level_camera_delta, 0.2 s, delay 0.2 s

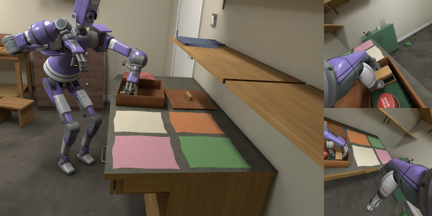R -405 362 1352, 0 100 0, 77 0 -64, 96, tips 15 -12 123, 21 106 124, 4 106 125, -13 107 122. L -155 525 1454, -16 98 -15, -6 14 99, 30, tips 15 -23 124, 24 -68 125, 6 -68 125, -10 -43 56. Base. Camera 585, 4 38 92, 100 -9 0

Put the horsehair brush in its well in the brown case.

R500500500t500500500i500500500m500500500r500500500 L500503499500500500485t501486497i499506499m500506498r500500500 B500500500
